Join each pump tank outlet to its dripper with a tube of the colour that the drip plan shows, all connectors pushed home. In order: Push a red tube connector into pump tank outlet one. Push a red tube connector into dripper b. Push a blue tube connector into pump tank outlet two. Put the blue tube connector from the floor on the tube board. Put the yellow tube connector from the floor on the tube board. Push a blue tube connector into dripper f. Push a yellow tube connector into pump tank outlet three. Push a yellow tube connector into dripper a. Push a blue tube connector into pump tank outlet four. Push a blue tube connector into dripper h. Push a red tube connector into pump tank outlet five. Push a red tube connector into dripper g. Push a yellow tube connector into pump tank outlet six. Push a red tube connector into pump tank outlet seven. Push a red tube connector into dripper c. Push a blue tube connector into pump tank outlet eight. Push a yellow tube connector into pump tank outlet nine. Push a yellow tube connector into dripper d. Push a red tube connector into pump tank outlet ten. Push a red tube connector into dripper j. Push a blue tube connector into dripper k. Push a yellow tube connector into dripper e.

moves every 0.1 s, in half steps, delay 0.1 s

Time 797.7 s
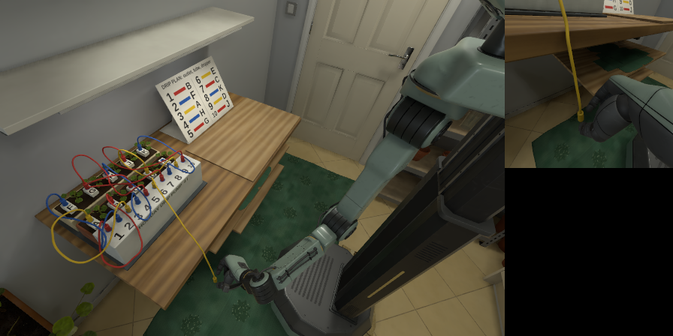C546 R489743336452587489488506599014t520533648i521580650m508552590r487549579e592681363

R485494495497500495500t500505499i500495499m500500498r500500499
R483492495496500493500t500501500i500498500m500500499r500499500
R485494497499500494500t500501500i500498500
R491494498499498496500t500504499i500495499m500500498r500500498
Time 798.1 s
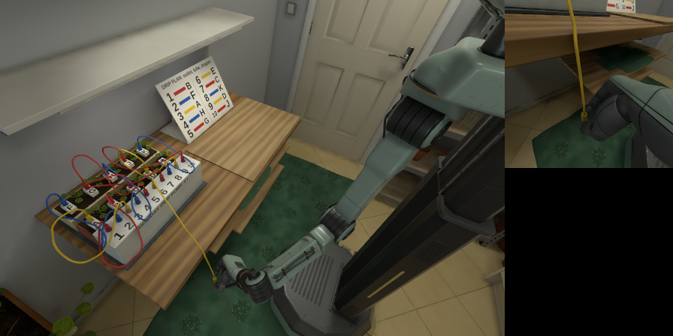C546 R486742335456589487488508599010t520535648i521578650m508552589r487548579e588680362

R498498498t500499500i500499500m500500501r500501500
R500500500500500500500i500502501r500500501
Rt500498501i500501501
Rt500503501i500496500
Ri501493500
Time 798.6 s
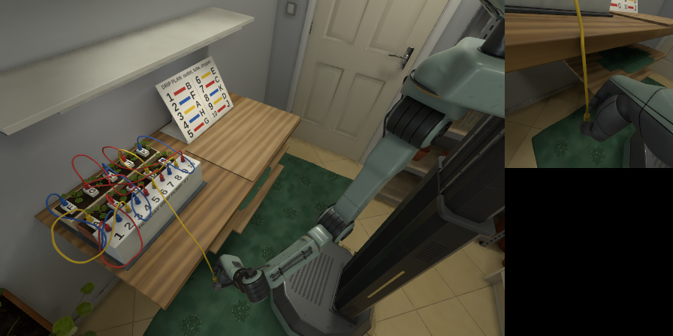C546 R486741334457589487488508599010t520535648i521577651m508552589r487548580e588680361

Rt500505500i501494500
Rt500505500i501494500
Rt499505500i500494500
Rt500502499i500497499
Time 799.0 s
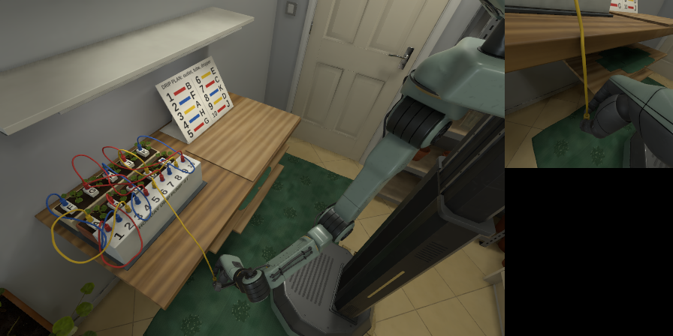C546 R486741334457589487488508599002t520540649i522570651m508552589r487548580e588680361

Rt501506498i501493497m500500498r500501498
Rt501508497i501492496m500500496r500500496
hold
Rt501509498i501492498m500500496r500500496
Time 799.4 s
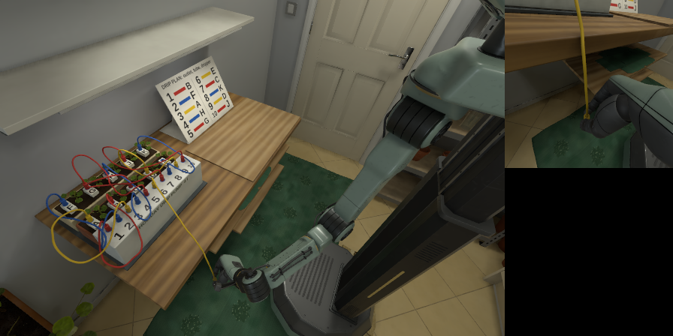C546 R486742334457589487488508599001t519540649i522568650m508553587r487548577e588680361

Rm500500496r500500497
Rt501508498m500500496r500500497
Rm500500496r500501497
R502470500500494500500t502513496i502487495m500500496r500501497
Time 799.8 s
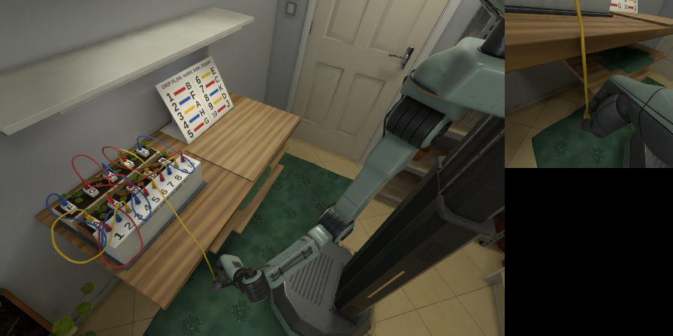C546 R486742334457589487488508599001t519541649i522569650m508553582r487548573e588680361

R506426499500484502500t502515496i503486495m500500496r500501497
R510402498501480504500i503485495m500500497r500501497
R509398496501480504500i502486495m500501497
R507398496502478502500r500501498
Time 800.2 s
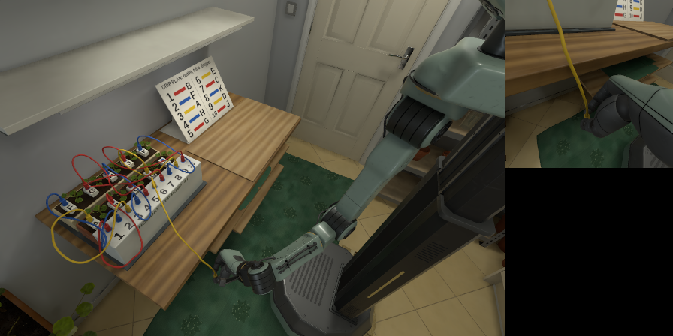C546 R487725334457589482476508597000t519541649i523568650m508553577r487550569e593682365

R505400497502478502500
R506400499501480504500
R506398501501480504500
R503398505502480502500
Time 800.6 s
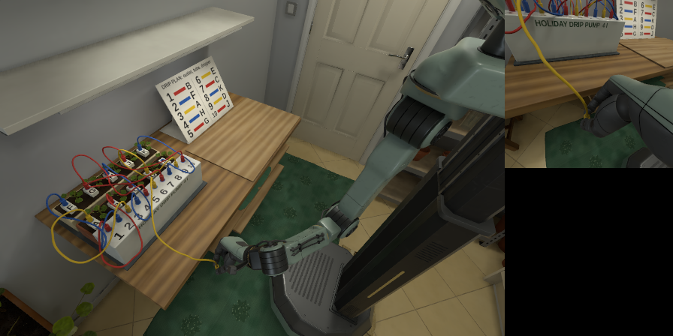C546 R489703333459588476461506592001t519541649i522568650m508554576r487551567e594682367

R498398511500480502500
R494402520500482502500
R491404528500484502500
R488404533500484502500
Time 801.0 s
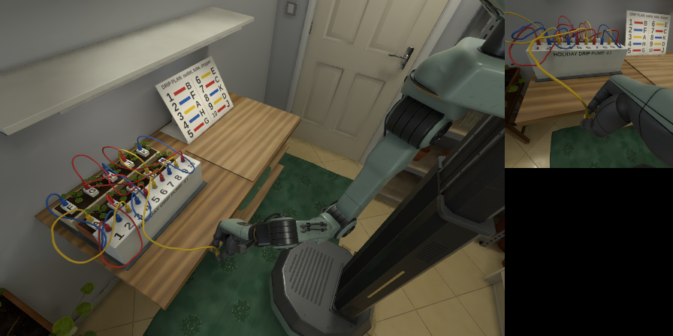C546 R489680336461588471447505585001t519541649i522568650m508554576r487551567e589681365

R485406536502486502500
R483408538502486502500
R486410540501486504500
R486408540502486508500
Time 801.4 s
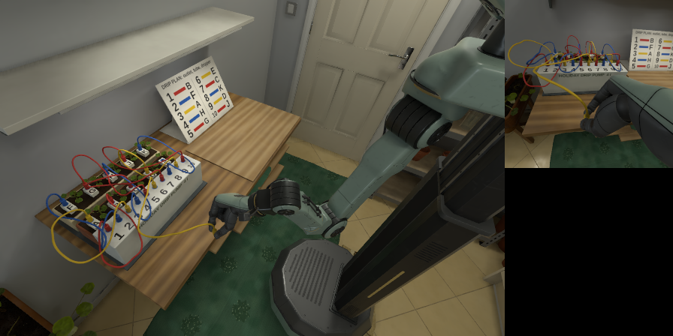C546 R486659344464587468438503578001t519541649i522568650m508554576r487551567e577676364

R486408540502486510500
R488410539503488514500
R488410539504488520500
R488408539504488522500
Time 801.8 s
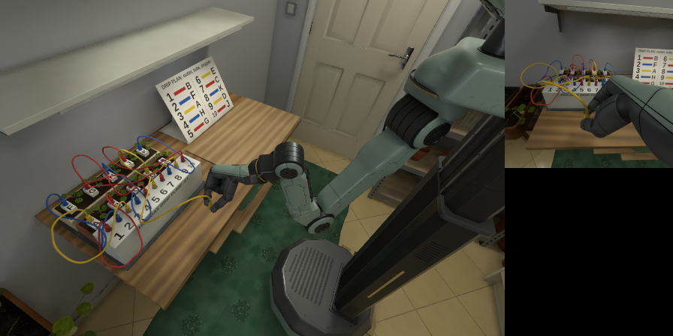C546 R483639353459584465430495571001t519541649i522568650m508554576r487551567e564671366

R488408539504488522500
R488410539505488524500
R488412539504490522500
R491438528503494516500
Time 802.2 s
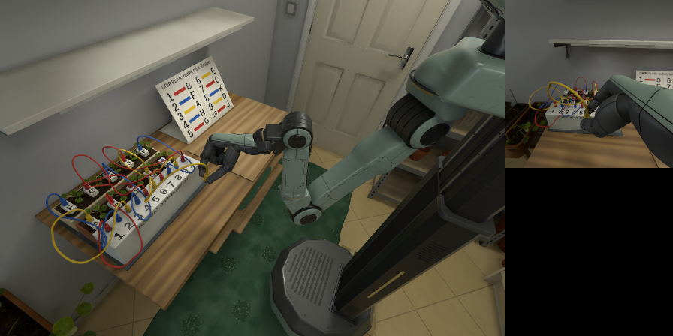C546 R479618362449578464426480564001t519541649i522568650m508554576r487551567e553664370

R496474511t503515495r500501500
hold
hold
hold
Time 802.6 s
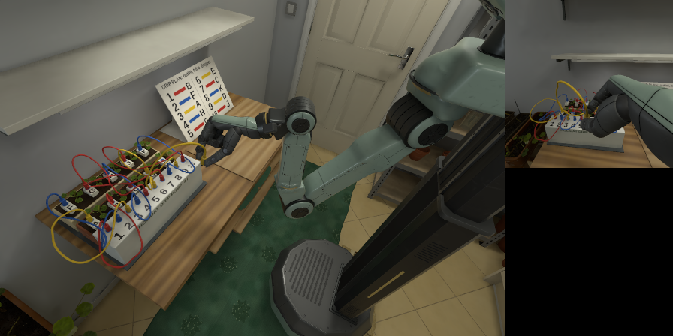C546 R478612364446576464426476562001t519541649i522568650m508554576r487552567e551663372

hold
hold
R500502500
hold
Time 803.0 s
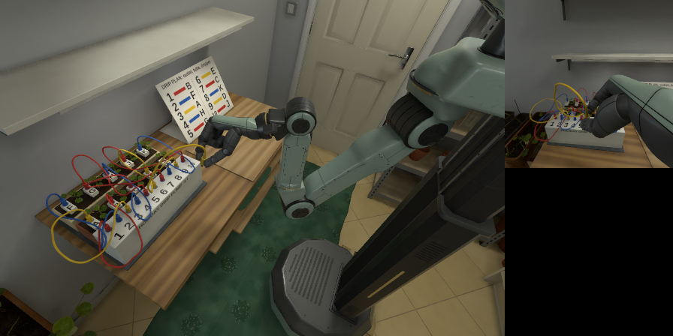C546 R478612364445576464426476563001t519541649i522568650m508554576r487552567e551663372

hold
hold
B505500500
B516500500
B529500500
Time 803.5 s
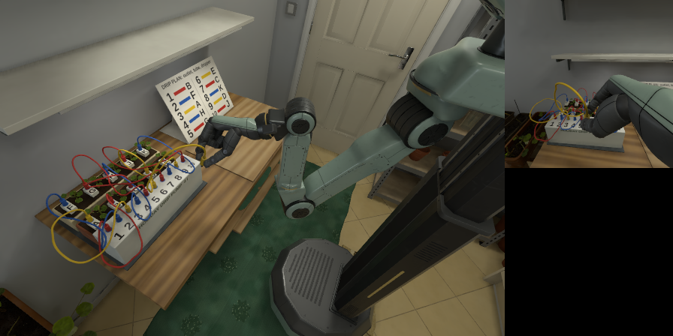C546 R478612365445576464426476563001t519541649i522568650m508554576r487552567e549663373

B539500500
B547500500
B550500500
B549500501
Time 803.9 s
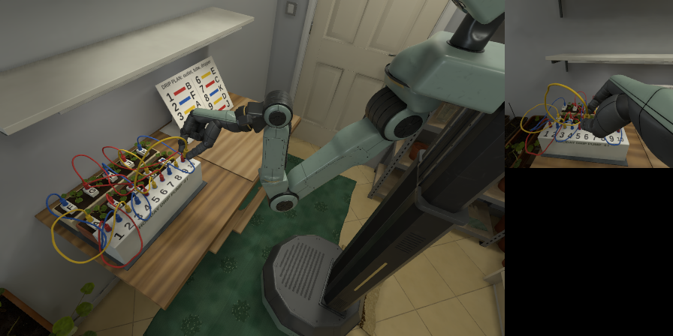C546 R461613374445576464426476563001t519541649i522568650m508554576r487552567e531663382

B545500501
R502500500 B536500500
B525500500
B511500500
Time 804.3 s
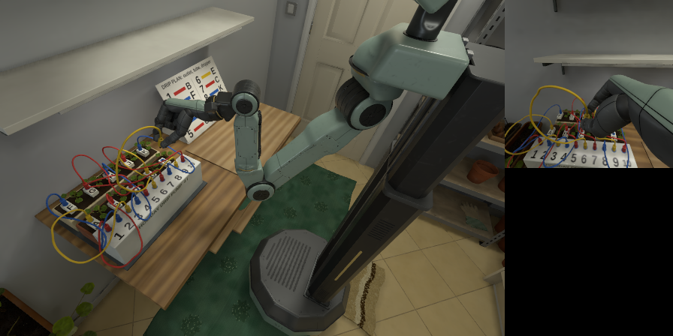C546 R444613382446576464425477562001t519541649i522568650m508554576r487552567e517663390

hold
hold
hold
hold
